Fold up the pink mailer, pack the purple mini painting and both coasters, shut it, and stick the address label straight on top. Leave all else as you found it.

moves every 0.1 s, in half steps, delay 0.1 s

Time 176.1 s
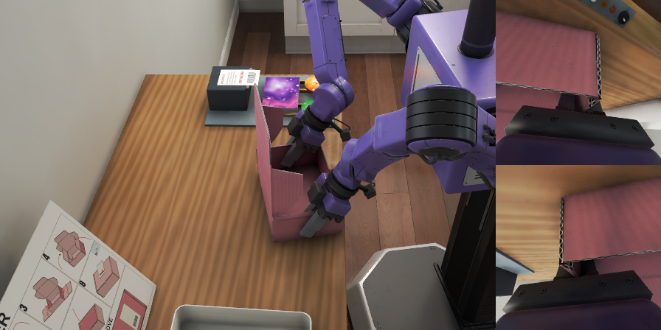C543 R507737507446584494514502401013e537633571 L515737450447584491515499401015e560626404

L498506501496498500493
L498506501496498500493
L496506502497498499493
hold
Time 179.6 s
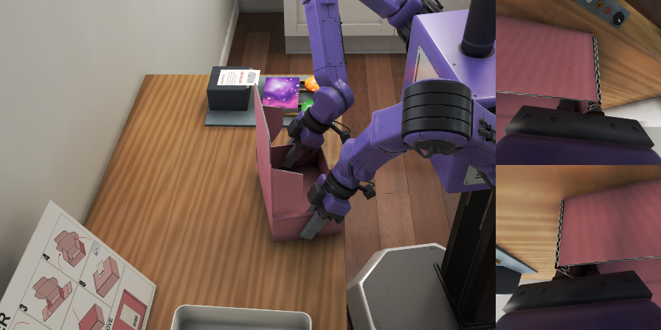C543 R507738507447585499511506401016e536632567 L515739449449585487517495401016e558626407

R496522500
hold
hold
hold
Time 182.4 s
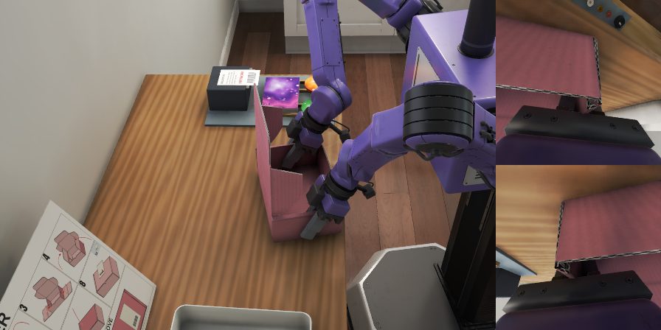C543 R507739507449586498511505401016e536632568 L515739450451586489516497401016e559626406

R495506503508506512500 L496504496485494510504
R495508503509506509504 L496508496486492507500
R495510503
hold
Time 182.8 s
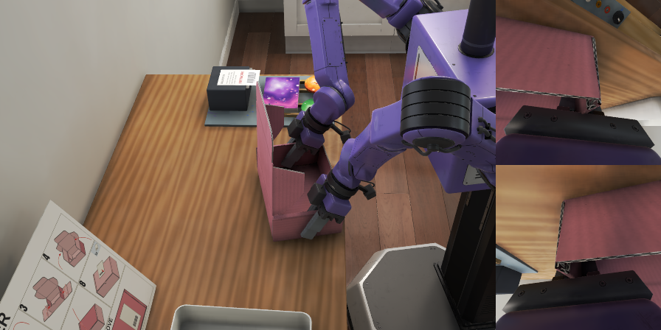C543 R507738508447585500511507401016e536632566 L516738449449585486516494402015e558625408

hold
R495514503506506508505 L494514496489492505505
R492518502 L494518496
R492522502 L494520496
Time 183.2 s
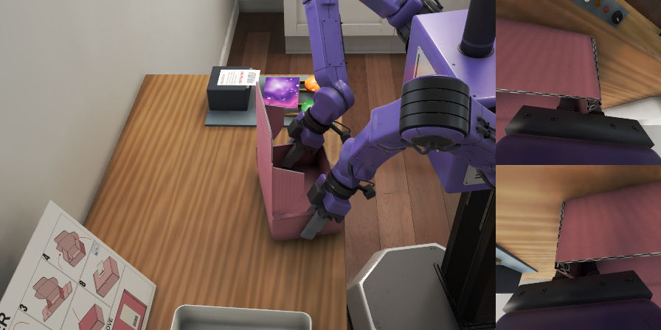C543 R507738508447585500511507401016e536632566 L516738449449585485517493402016e558625409

R492524502505506506500 L492522497
R492524502 L492524497
R492526502 L492524497
hold
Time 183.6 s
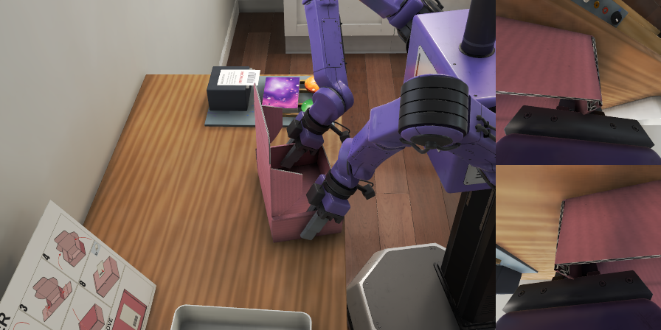C543 R507738508447585500511507401016e536632566 L515739449449585485517493402016e557625409

R493504499499500498500 L493504499499500498500
hold
hold
L496504500498500501500
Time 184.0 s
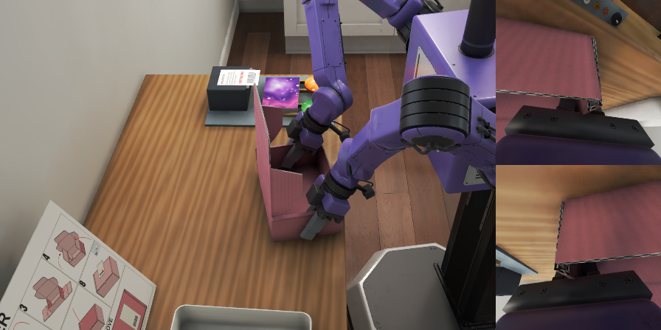C543 R507739508448586499511506401016e537632567 L515739449450586486516494402016e558625408

hold
R496504502504500503507
R495506503504502507500
R491512504504502513500
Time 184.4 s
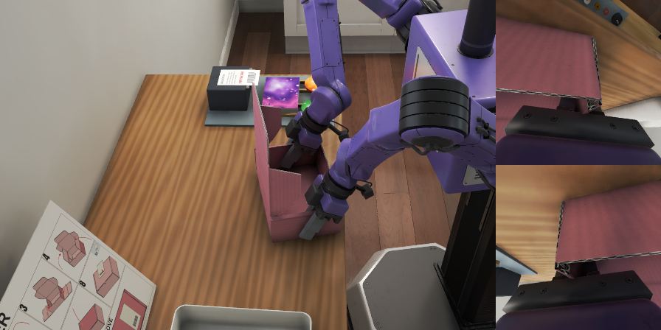C543 R507739508448585499511506401016e537632567 L515739449450586486517494402016e558625408

R491520504504504513500
R491532504504504513500 L497504499
R491536504
R493536504
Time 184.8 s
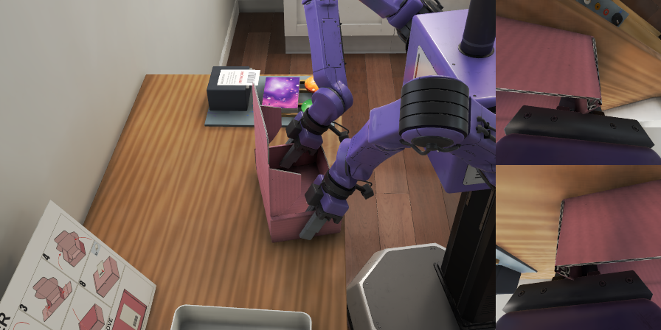C543 R506739507446584499511506401016e536632566 L515739449451586486517494402016e558625408

hold
hold
R494534505504504509507
hold
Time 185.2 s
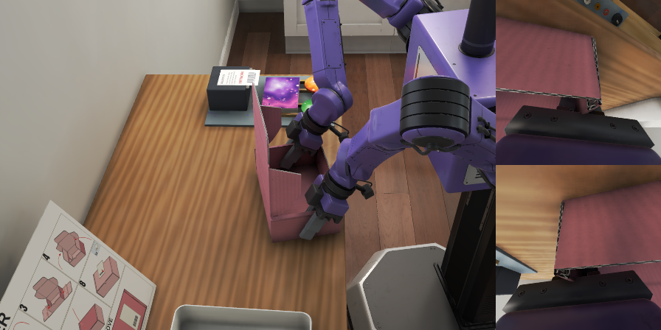C543 R506739507446584500511507401016e536632565 L515739449451586486516494402015e558625408

hold
hold
hold
hold
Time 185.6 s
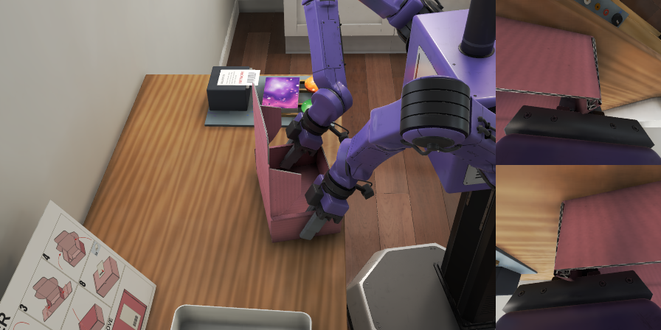C543 R506739507447585500511507401017e536632565 L515739449451586486516494402015e558625408

hold
R493532504504504512510
R492532502502502513508
hold
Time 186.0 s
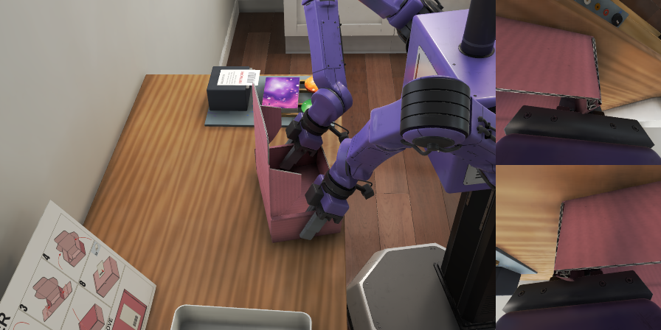C543 R506739507447585499511506401025e536632565 L515739449451586486516494402015e558625408

hold
R491534504504504512500
hold
R491532504
